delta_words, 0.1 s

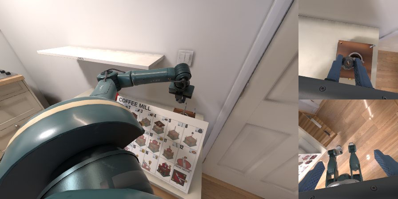R 382 140 -12, 0 100 0, 54 0 -84, 110. L 176 345 502, 21 89 40, 88 1 -48, 26. Base. Head 57 34. Camera 558, 0 56 83, 100 0 0

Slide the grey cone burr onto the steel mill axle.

R right 0 L right 27 up 14 near 8 tipnear 3 close 26 B500500500
